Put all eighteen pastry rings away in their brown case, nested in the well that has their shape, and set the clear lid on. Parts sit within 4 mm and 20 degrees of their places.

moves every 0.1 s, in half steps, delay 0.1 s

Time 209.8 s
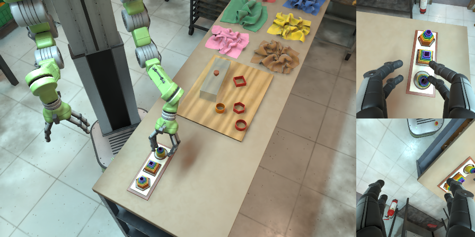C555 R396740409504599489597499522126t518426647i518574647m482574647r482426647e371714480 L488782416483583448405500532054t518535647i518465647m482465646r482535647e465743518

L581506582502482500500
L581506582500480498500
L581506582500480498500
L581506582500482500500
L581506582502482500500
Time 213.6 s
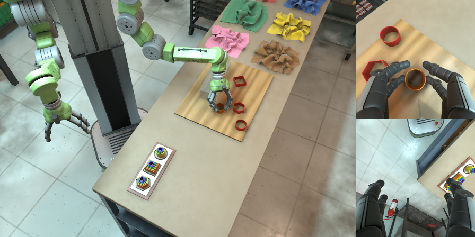C555 R396740409504599489597499522126t518426647i518574647m482574647r482426647e371714480 L553797478509584447401500483020t518520644i518483644m482471646r482529646e472746532

hold
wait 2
L491480495
L479464486500502500500e492504499
L458458465500506500500
L434464446500510500500
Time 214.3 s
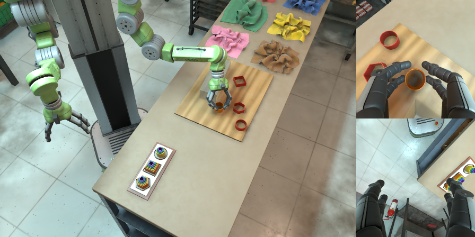C555 R396740409504599489597499522126t518426647i518574647m482574647r482426647e371714480 L549791475509584446401500485020t518520644i518483643m482471646r482529646e470746532

L419472432500512500500
L414478428498512500500
L412482428498512502500
L413484430498512502500
L414484428498512502500
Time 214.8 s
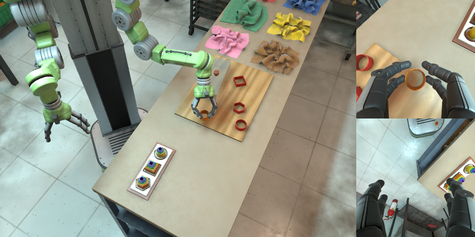C555 R396740409504599489597499522126t518426647i518574647m482574647r482426647e371714480 L527786456503584446400500495020t518520644i518483643m482471646r482529646e462746533

L414484426500514500500
L414484428500514500500
L414482428498512502500
L414484428498512502500
L414484428498512502500
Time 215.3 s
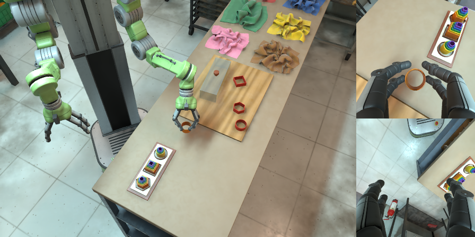C555 R396740409504599489597499522126t518426647i518574647m482574647r482426647e371714480 L505782437497584446400500505020t518520644i518483643m482471646r482529646e460745531

L414482428500512500500
L415484430500512500500e506502464
L421488435498512502500
L432494442498510502500
L448502458498508502500
